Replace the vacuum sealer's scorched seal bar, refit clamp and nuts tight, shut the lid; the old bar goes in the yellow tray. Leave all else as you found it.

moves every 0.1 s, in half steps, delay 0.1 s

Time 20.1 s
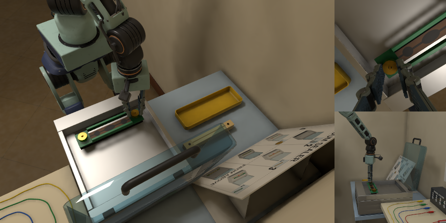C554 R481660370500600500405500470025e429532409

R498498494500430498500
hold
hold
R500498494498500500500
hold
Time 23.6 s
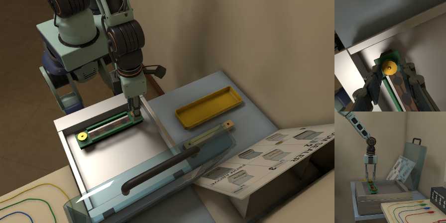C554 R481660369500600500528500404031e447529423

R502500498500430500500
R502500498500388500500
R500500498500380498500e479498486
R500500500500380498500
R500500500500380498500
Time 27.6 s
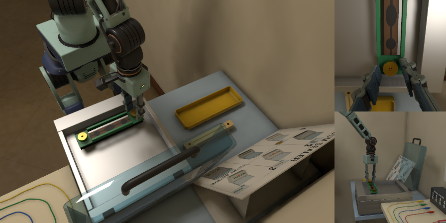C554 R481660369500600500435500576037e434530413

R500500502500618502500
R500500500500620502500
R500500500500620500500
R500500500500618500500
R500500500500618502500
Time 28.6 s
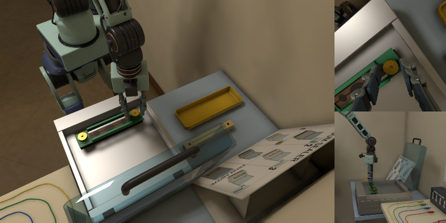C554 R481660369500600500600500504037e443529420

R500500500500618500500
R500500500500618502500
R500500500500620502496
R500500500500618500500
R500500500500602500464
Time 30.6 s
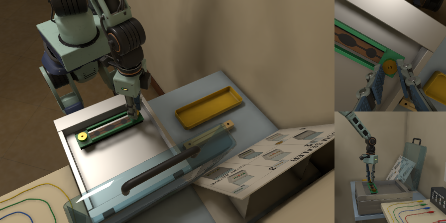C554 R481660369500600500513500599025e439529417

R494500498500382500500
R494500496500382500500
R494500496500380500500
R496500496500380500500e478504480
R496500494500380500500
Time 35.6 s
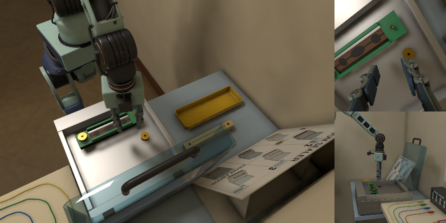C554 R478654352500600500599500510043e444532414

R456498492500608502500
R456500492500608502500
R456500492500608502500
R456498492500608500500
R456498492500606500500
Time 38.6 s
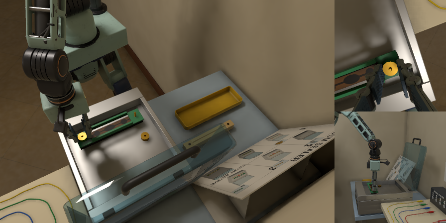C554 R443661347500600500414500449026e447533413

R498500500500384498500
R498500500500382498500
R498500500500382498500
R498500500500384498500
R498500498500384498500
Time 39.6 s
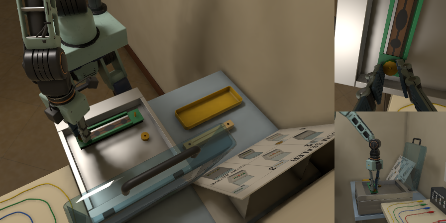C554 R443661347500600500591500458025e435531411

R498498498500382498500
R498498498500384498500
R498498498500384498500
R498498498498384498500
R498498498500384498500e472500496
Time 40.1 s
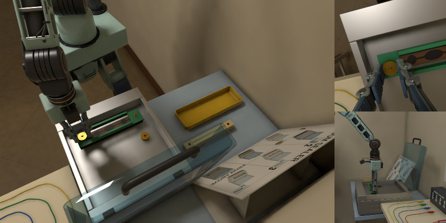C554 R443661347499600500579500562025e430531410

R498498498500384498500
R498498498500384498500
R498498498500382498500
R498498498500382500500
R498498498500384500500
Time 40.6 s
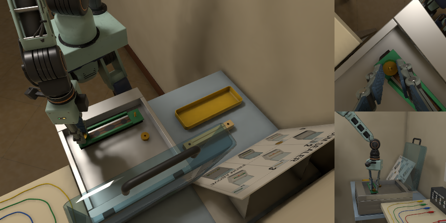C554 R443661347500600500480500598025e423532409

R498498500500384498500
R498498500500384498500
R498498500498382498500
R498498500498384498500
R498498498500392498500
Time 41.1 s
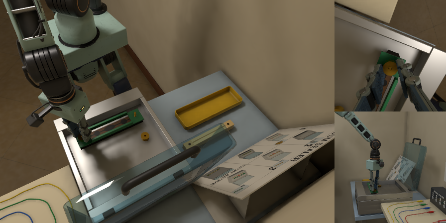C554 R443661347500600500404500528025e418532407

R498498498500432498500
R498498500500474500500
hold
hold
R498498500500552500512
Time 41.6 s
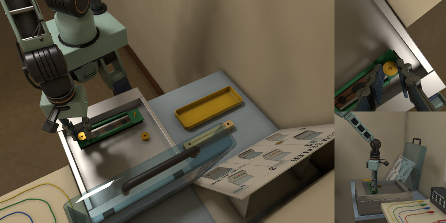C554 R443661347500600500401500486025e414533406

R498498500500600500500
R498498500500620502500
R500498500500620502500
R502498500500618502500
R502500500500620500500
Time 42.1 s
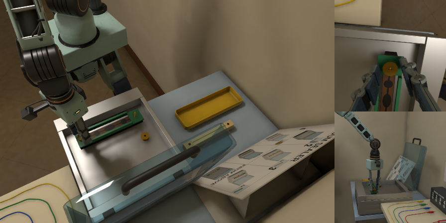C554 R443660347500600500429500571037e419532408

R500502500500620500500
R500500500500620502500
R500500500502620502500
R500500500500620500500
R500500500500618500500
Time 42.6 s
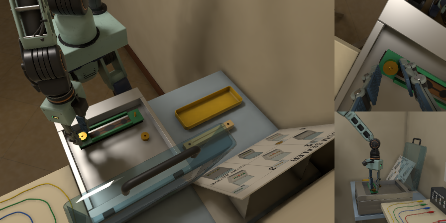C554 R443661347500600500533500594037e426531409

R500500500500618500500
R500500500502620502500e514500501
R500500500502620502500
R500500500500620500500
R502500500500618500500
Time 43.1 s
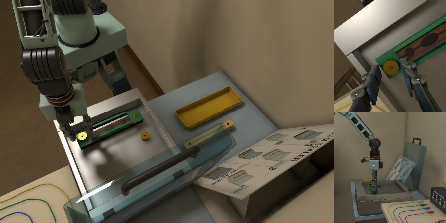C554 R443660347500600500599500511037e430531410

R500500500500618502500
R500500500500620502500
R500500500500620500500
R500500500500618500500
R500502500500618500500
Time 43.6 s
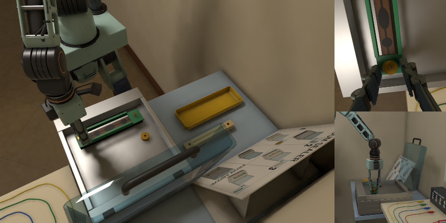C554 R443660347500600500553500415037e436531412

R500502500500620502496
R500502500502618502500
R500500500500602500465
R500500500500520500500
R500500498498432500500
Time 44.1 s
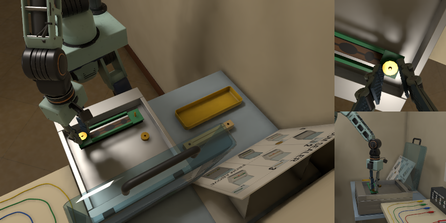C554 R443661347500600500460500409028e442532412

R500500498500388500500
R500500498500380498500
R500500500500382498500
R500500500500380498500
R500500500498380498500
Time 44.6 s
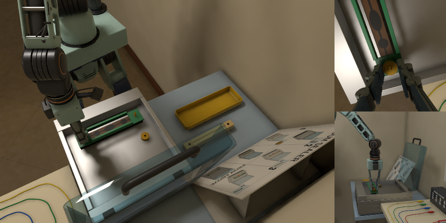C554 R443661347500600500557500418026e437531411

R500500500498380498500
R500498500500380498500
R498498500500382498500e472498494
R498498500500382498500
R498498500500380498500
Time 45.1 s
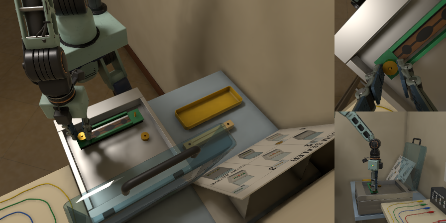C554 R443661347499600500599501516026e432531410

R498498500500382498500
R498498500500382498500
R498498500500380498500
R498498500500380498500
R498498500502380498500
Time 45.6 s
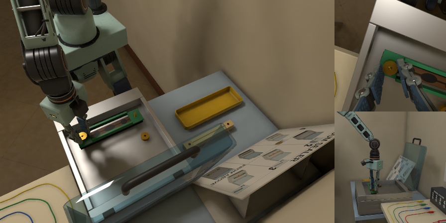C554 R443661347500600499529501596026e426531410

R498498498502380500500
R498498498500382500500
R496498498500382500500
R496498498500382500500
R498498498500380500500
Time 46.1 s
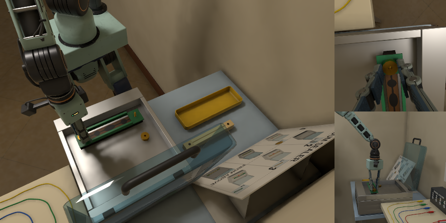C554 R443661347500600500426500567026e420532408

R498498498500382498500e466506493
R498498498500388498500
R498498498498430498500
hold
hold
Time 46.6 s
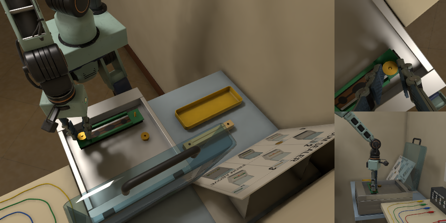C554 R443661347500600500401500487026e414533406

hold
R498498498500550500510
R498498498500600500500
R498498498500620500500
R500500500500622500500
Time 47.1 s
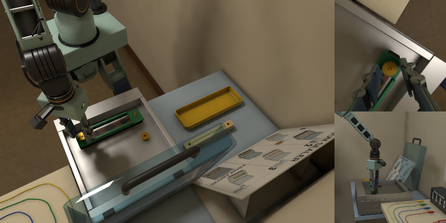C554 R443660347500600500405500533037e416532407

R502500500500622500500
R502500502502620500500
R500502500502618500500
R500500500500618502500
R500500500500618502500
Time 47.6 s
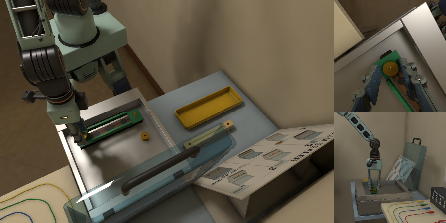C554 R443661347500600500490500599037e423531409

R500500500500618502500
R500500500500620500500
R500500500500620500500
R500500500502620500500
R500500500502618500500
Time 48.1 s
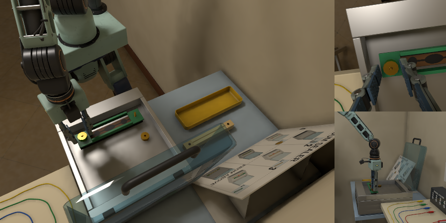C554 R443660347500600500585500553037e429531410

R500500500500618502500
R500500500500618502500
R502500500500618500500
R500502500500618500500
R500500500502620502500e514502501
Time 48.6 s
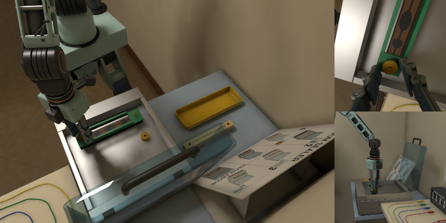C554 R443660347500600500585500448037e434531411

R500500500502620502500
R498500500500620500500
R500500502500620500496
R500500500500620502500
R500502498500604502464
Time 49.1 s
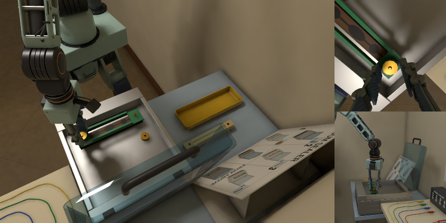C554 R443660347500600500489500401033e439531412

R502500500500518500500
R500500500500430500500
R498500500500388500500
R498500500498382498500
R498500500500380498500
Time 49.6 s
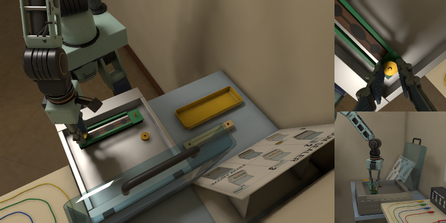C554 R443661347499600500517500401025e439531412

R498500498500380500500
R498500498500382500500
R498500498500382498500
R498500498500380498500
R498500500498380498500
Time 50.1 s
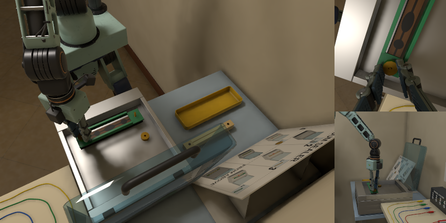C554 R443661347500600500596500471025e434531411

R498498500498380498500
R498498498500380498500
R498498498500380498500
R498498498500380498500
R498498498500380498500
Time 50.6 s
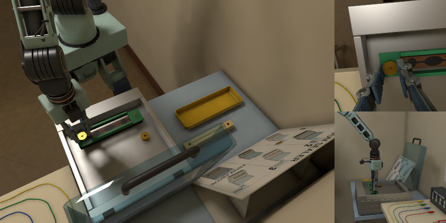C554 R443661347500600500567500574025e429531410

R498498498500382500500e472502494
R498498498500382500500
R498498498500380498500
R498498498500382498500
R498498498500380498500
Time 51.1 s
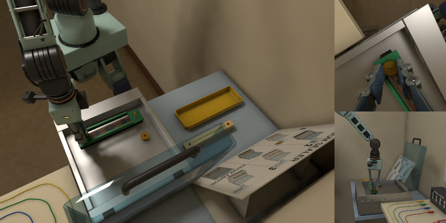C554 R443661347500600500463500593025e422531409

R498498500498380498500
R498498500498382498500
R498498498500380498500
R498498498500388498500
R498498498498430498500
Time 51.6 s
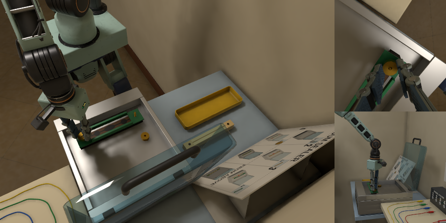C554 R443661347500600501400500507025e416533407

R498498498498476500500
hold
hold
R500500500500500500500
hold
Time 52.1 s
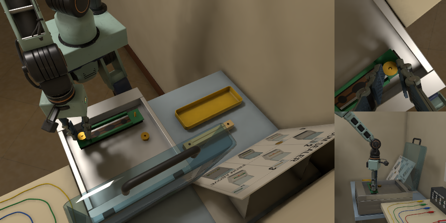C554 R443661347500600500401500487025e414533407

hold
hold
R498500500500552500512
R498498498500602500500
R498498498500620502500
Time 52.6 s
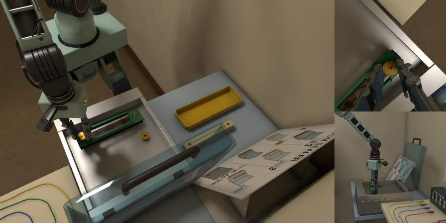C554 R443661347500600500401500512029e415533407

R500500500500620502500
R502500502500618500500
R500500502500618500500
R500500500500618502500
R500500500500618502500
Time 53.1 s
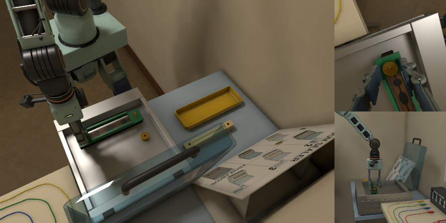C554 R443660347500600500467500594037e422531409

R500500500500620500500
R500500500500618500500
R500500498502620500500
R500500498502620500500
R500502500500618502500
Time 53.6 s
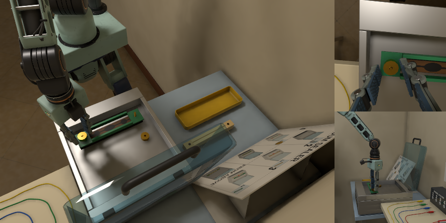C554 R443660347500600500571500570037e428531410

R500500502500618502500
R502500502500618500500
R500500500500618500500
R500500500500620502500
R500500500502620502500
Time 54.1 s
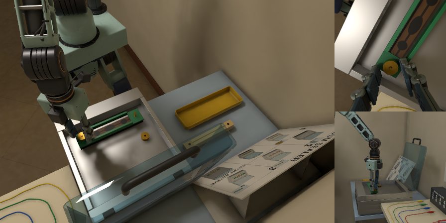C554 R443660347500600500595500467037e433531411

R500500500500620500500
R500500500500618500500
R500500500500620500500
R500500498500618502496e514502501
R500500500500618502500
